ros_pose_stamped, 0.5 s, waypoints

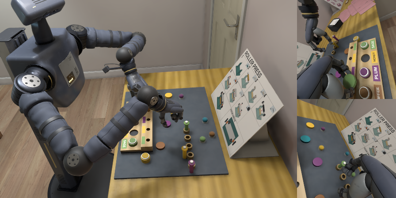R 572 -129 130, 0 1 -100, 67 74 1, 35, tips 15 22 124, 24 72 125, 6 72 125, -10 40 66, -21 39 60. L 405 0 117, 0 0 -100, -64 77 1, 31, tips 15 -23 124, 24 -69 125, 6 -69 125, -10 -42 56, -22 -42 51. Base. Camera 679 -893 848, -19 77 -61, 98 17 -9
right_pose: {position: {x: 0.5721, y: -0.1286, z: 0.1298}, orientation: {x: -0.361, y: -0.932, z: -0.003, w: 0.000}}
right_gripper: {position: 0.0349}
right_thumb: {thumb_x: 0.0152, thumb_y: 0.0218, thumb_z: 0.1243}
right_index: {index_x: 0.0238, index_y: 0.0716, index_z: 0.1252}
right_middle: {middle_x: 0.0063, middle_y: 0.0716, middle_z: 0.1250}
right_ring: {ring_x: -0.0097, ring_y: 0.0403, ring_z: 0.0657}
right_little: {little_x: -0.0214, little_y: 0.0391, little_z: 0.0595}
left_pose: {position: {x: 0.4045, y: 0.0004, z: 0.1169}, orientation: {x: 0.342, y: -0.940, z: -0.003, w: 0.001}}
left_gripper: {position: 0.0310}
left_thumb: {thumb_x: 0.0150, thumb_y: -0.0234, thumb_z: 0.1241}
left_index: {index_x: 0.0245, index_y: -0.0692, index_z: 0.1253}
left_middle: {middle_x: 0.0059, middle_y: -0.0695, middle_z: 0.1251}
left_ring: {ring_x: -0.0100, ring_y: -0.0421, ring_z: 0.0562}
left_little: {little_x: -0.0220, little_y: -0.0420, little_z: 0.0508}
base: {forward: 0.0000, left: 0.0000, turn_left: 0.000}

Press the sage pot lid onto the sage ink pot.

right_pose: {position: {x: 0.6264, y: -0.1959, z: 0.1069}, orientation: {x: -0.408, y: -0.913, z: -0.001, w: 0.000}}
right_gripper: {position: 0.0352}
right_thumb: {thumb_x: 0.0145, thumb_y: 0.0219, thumb_z: 0.1243}
right_index: {index_x: 0.0237, index_y: 0.0723, index_z: 0.1252}
right_middle: {middle_x: 0.0063, middle_y: 0.0715, middle_z: 0.1250}
right_ring: {ring_x: -0.0098, ring_y: 0.0404, ring_z: 0.0653}
right_little: {little_x: -0.0212, little_y: 0.0392, little_z: 0.0596}
left_pose: {position: {x: 0.4117, y: -0.1369, z: 0.0948}, orientation: {x: 0.281, y: -0.960, z: -0.003, w: 0.002}}
left_gripper: {position: 0.0162}
left_thumb: {thumb_x: 0.0183, thumb_y: -0.0507, thumb_z: 0.1159}
left_index: {index_x: 0.0220, index_y: -0.0531, index_z: 0.1206}
left_middle: {middle_x: 0.0062, middle_y: -0.0575, middle_z: 0.1208}
left_ring: {ring_x: -0.0105, ring_y: -0.0416, ring_z: 0.0568}
left_little: {little_x: -0.0216, little_y: -0.0420, little_z: 0.0506}
